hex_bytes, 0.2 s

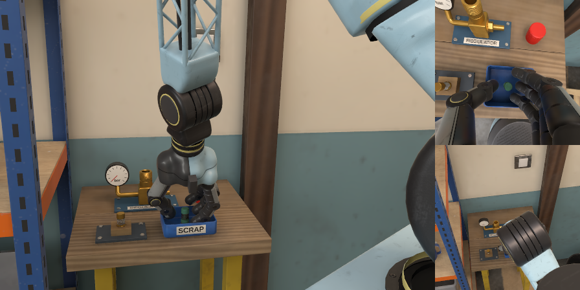R -59 353 813, -6 89 45, 97 -6 24, 34, tips 0 -30 176, 30 16 178, 0 27 178, -30 17 178. Camera 398, 1 25 97, 100 -3 0

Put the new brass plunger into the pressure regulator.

800800800800800800C9F80080D7FD800800800800800800800800800
